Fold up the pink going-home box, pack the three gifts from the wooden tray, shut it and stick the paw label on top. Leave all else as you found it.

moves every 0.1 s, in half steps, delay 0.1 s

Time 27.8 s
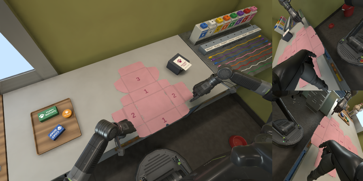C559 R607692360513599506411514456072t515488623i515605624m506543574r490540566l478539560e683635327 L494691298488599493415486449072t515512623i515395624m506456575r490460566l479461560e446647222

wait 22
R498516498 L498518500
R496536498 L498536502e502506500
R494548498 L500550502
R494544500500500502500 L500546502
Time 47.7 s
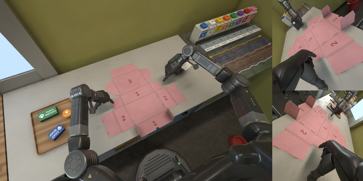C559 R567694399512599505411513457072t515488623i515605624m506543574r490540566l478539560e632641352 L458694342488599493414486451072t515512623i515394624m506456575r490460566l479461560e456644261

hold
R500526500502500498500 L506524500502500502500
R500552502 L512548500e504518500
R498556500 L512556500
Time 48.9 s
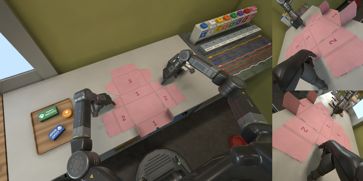C559 R565702398512599506411514457070t515488623i515602625m506543574r490540566l478539560e629645351 L460703342490599495414488450072t515512623i515394623m506456575r490460566l479461560e457648260

R498486498489500522500i500506498
R498488498487500529500i500508497 Li500501500
R494490494485500533500i500509497
R488488492485500533500i500510496 Li500501500
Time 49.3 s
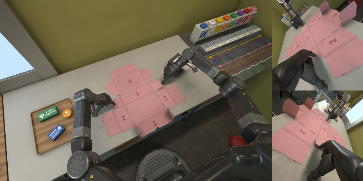C559 R565700398499600500410499456069t515488623i515601625m506543574r490540566l478539560e631647351 L460703342490599495414489451072t515512623i515394623m506456575r490460566l479461560e457648260

R482488489485500531500i500511496 Li500502500
R475490485487500527500i500512495e494510498 Li500503501
R471494483489500520500i500513495e492510496 Li500504502
R465496479494498512500i500512495 Li501506502
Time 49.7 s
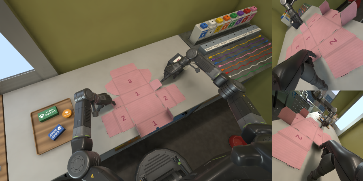C559 R562697396476597489413474458071t515488623i515604624m506543574r490540566l478539560e631650350 L460702342490599495414489450071t515512623i515397624m506456575r490460566l479461560e457648261

R461500477496498504500 Li501506502
R455502476500500496500i500502499
R453502474504500490500i501496502 Li501507502
R449502472509500480500i501492504
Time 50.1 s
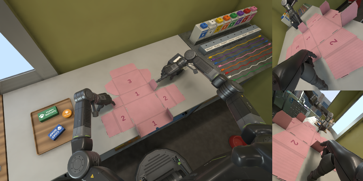C559 R555695393471595486415468458078t515488623i515618618m506543574r490540566l478539560e629652349 L460702342490599495414489450070t515512623i515398625m506456575r490460566l479461560e457648261

R447494472513500475500i501496502 Li501508502
R447496470515500471500i500498501
R451504472515500471500i500499500 Li500509502
R457514476513500475500e466482507
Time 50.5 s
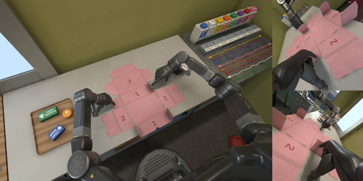C559 R546696388486599493411484456073t515488623i516607623m506543574r490540566l478539560e626650350 L460702342490599496414489450070t515512623i515398625m506456575r490460566l479461560e457648261

R465522481511500480500i500499500
R475526487507500482500 Li501510502
R484524491505500486500
R494518496504502492500
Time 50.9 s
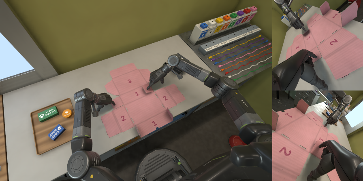C559 R539700384501600501410501456072t515488623i515605623m506543574r490540566l478539560e620647351 L461702342490599496414489450070t515512623i515399625m506456575r490460566l479461560e457648261

R498512498
R500508498502500498500
Ri499500500
hold
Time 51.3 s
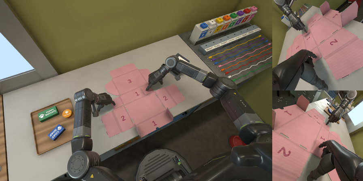C559 R539702384504600502410505456072t515488623i516606623m506543574r490540566l478539560e618648351 L461702342490599496414489450069t515512623i515399625m506456575r490460566l479461560e457648261

hold
Ri499499500
Ri499498500
Ri499497501
Ri499496501
Ri499494502
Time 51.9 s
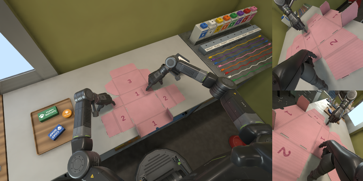C559 R538702384504600502410504456072t515488623i515605624m506543574r490540566l478539560e618648351 L461702342490599496414489450069t515512623i515399625m506456575r490460566l479461560e457648261

Ri499493502
Ri500492502
Ri500492502
Ri500492502
Ri500491502
Ri500491502
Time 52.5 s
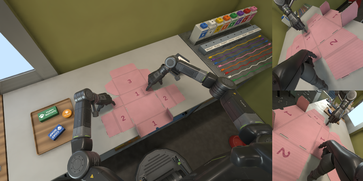C559 R538702383503600502410504456070t515488623i515602625m506543574r490540566l478539560e618648351 L461702342490599496414489450070t515512623i515399625m506456575r490460566l479461560e457648261

Ri500490502
Ri500490502 Li502510503
Ri500489502
hold
Li502510502
Ri500491502
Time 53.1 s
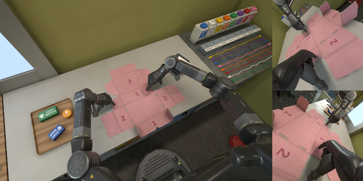C559 R538702383503600502410504456069t515488623i515600625m506543574r490540566l478539560e618648351 L460702342490599496414489450070t515512623i515399625m506456575r490460566l479461560e457648261

Li502509502
hold
Li501509502
hold
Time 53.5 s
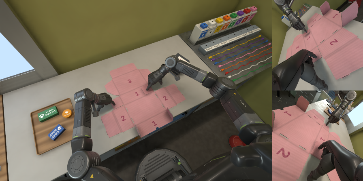C559 R538702383503600502410504456068t515488623i515598626m506543574r490540566l478539560e618648351 L461702343490599496414489450070t515512623i516399625m506456575r490460566l479461560e457648261

L496512494i501510502
L490498490
R504514500 L481484487
R504514500i500497501 L469486481
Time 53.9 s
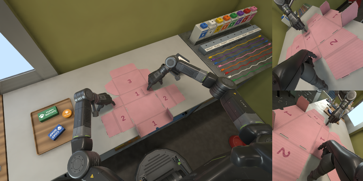C559 R538701384503600502410504456066t515488623i515595626m506543574r490540566l478539560e618648351 L460702342490599495414489450069t515512623i516400625m506456575r490460566l479461560e457648261

L465496481i500496500
Ri499499500 L473510485i499488498
Ri499500500 L492516494i499488497
Ri499501499 L508514504
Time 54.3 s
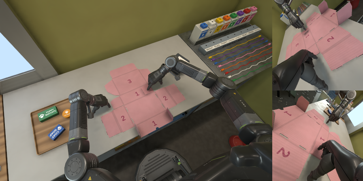C559 R538701384503600502410504456066t515488623i516594627m506543574r490540566l478539560e618648351 L454702339488599494414486450068t515512623i516401626m506456575r490460566l479461560e456647259

Ri499502499 L516506507
L514498505i500497499
Ri499502500 L510494504i500497499
L506490502502500498500i500495498
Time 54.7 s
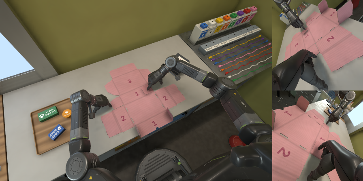C559 R538702384503600502410504456067t515488623i515595626m506543574r490540566l478539560e618648351 L456703339488599494414486450070t515512623i515398625m506456575r490460566l479461560e456648259

L506486502504500494500i500494498
L504486500509500484500i500492497
Ri499503499 L504486502513500477500i500491497
Ri499504498 L506488502515500471500i500490496
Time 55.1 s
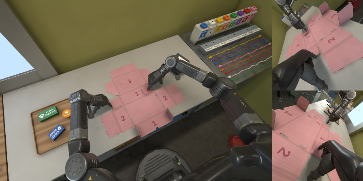C559 R538702384503600502410504456067t515488623i516595627m506543574r490540566l478539560e618648351 L456701340492600496414491450069t515512623i515400625m506456575r490460566l479461560e456648259

Ri499505498 L510488506517500469500i500489496
Ri499506498 L516490507517500469500i500487495
Ri499505499 L520488509517500471500i500486495
Ri499504499 L529490513515500475500i500484494
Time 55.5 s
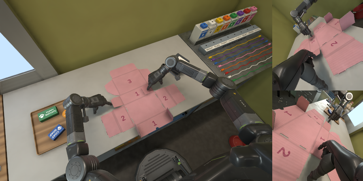C559 R538702384503600502410504456067t515488623i516595626m506543574r490540566l478539560e618648351 L457699340511599507414513450069t515512623i516401626m506456575r490460566l479461560e456651257

L529490513513500479500e504512502
L531490515509500486500i500496498e504506504
Ri499502500 L531490515504500492500i500499500e504504506
Ri499501500 L539492519500500498500i499501500e506504510
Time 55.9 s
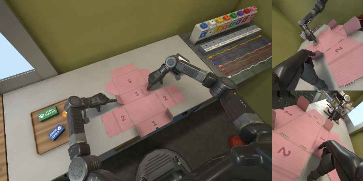C559 R538702384503600502410504456068t515488623i516597625m506543574r490540566l478539560e618648351 L463697343524596515417529452076t515512623i516387621m506456575r490460566l479461560e457654257

L543494522496500504500i500503501e506500512
L549492526493500514500i500503501
L553492526489500522500
L553496526485500527500i500498499
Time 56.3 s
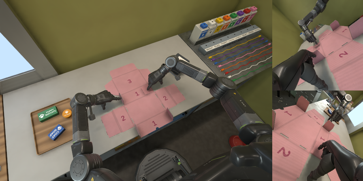C559 R538702384503600502410504456067t515488623i516596626m506543574r490540566l478539560e618648351 L470696348522597513417526451072t515512623i515394624m506456575r490460566l479461560e458654259

L549504526485500527500
Ri499501500 L543516522487500525500
L535524519489500520500i500495498
L524526511491500516500i500494498
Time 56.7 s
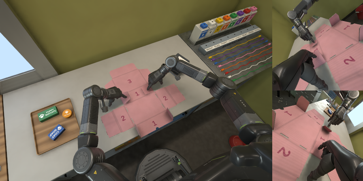C559 R538702384503600502410504456067t515488623i516596626m506543574r490540566l478539560e618648351 L480697352505600504414506450071t515512623i515397625m506456575r490460566l479461560e461651265

L516524507493500514500i500494498
L508518504i500495498
R500512498 L504510502
R498498496500500498500i499502499 L502492500500500498500
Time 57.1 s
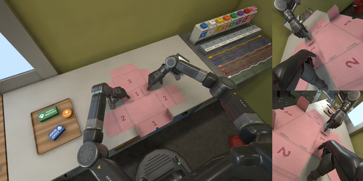C559 R538702384503600502410504456067t515488623i516596626m506543574r490540566l478539560e618648351 L483702354495600498414495450073t515512623i515392623m506456575r490460566l479461560e464651269

R496480496498500502500 L502474500502500494500
R492462496498502504500 L502458502504500494500i500498499
R494448498500502504500 L502450500504500496500e492478498
R494446496500500502500 L504450500502500498500i501499500e494476504
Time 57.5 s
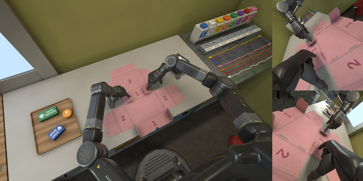C559 R537699384502600501410502456068t515488623i515597625m506543574r490540566l478539560e618647351 L483698355498600499414498450072t515512623i515393623m506456575r490460566l479461560e463650269

R496450500i501505499 L502454502i500499500e498476508
R496470500i501507499 L502470504
R498484502i500507499 Li500501500
hold
